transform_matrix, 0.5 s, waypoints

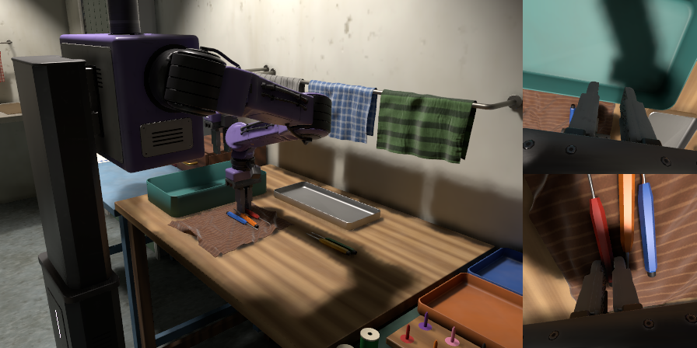R 388 68 20, 0 -1 -100, -100 3 0, 13. L 414 216 163, 0 0 -100, 100 -2 0, 28. Base. Camera -330 -939 536, 58 75 -32, 79 -62 -1
right matrix: -0.032 -0.999 0.001 0.388 -0.999 0.032 -0.005 0.068 0.005 -0.001 -1.000 0.020; gripper: 0.013
left matrix: 0.016 1.000 -0.001 0.414 1.000 -0.016 0.000 0.216 0.000 -0.001 -1.000 0.163; gripper: 0.028
base: 0.000 0.000 0.000

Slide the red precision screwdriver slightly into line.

right matrix: -0.024 -1.000 0.000 0.376 -1.000 0.024 -0.005 0.068 0.005 0.000 -1.000 0.018; gripper: 0.009
left matrix: 0.017 1.000 -0.005 0.414 1.000 -0.017 -0.001 0.215 -0.001 -0.005 -1.000 0.162
